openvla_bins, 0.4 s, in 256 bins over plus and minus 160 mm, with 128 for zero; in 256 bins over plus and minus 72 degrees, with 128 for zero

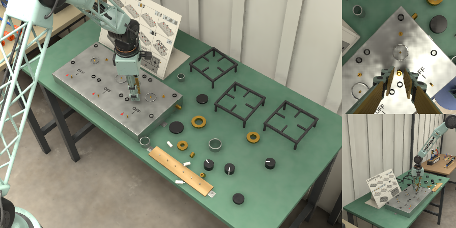R -145 -86 1819, 6 63 78, -7 78 -62, 29. Camera 1435, -6 -63 -78

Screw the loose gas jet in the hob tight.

128 129 129 128 128 128 41
